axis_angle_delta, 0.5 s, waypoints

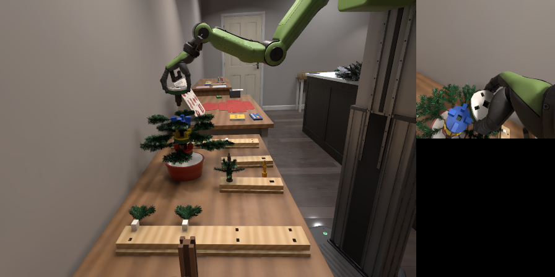R 644 -244 1069, 1 7 -100, 94 -35 -1, 67, tips 15 5 124, 24 86 126, 6 88 125, -10 43 56. Base. Camera 741 652 1170, -21 -92 -32, -97 24 -5

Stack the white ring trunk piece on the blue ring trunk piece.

position: 0.7 0.6 -0.8; rotation: 0.54 -0.81 0.22 1.1; gripper: 5.2; thumb: 0.0 1.9 -0.1; index: -0.1 -0.9 0.0; middle: 0.0 -1.0 -0.1; ring: 0.0 -0.1 0.0
base: 0.0 0.0 0.0
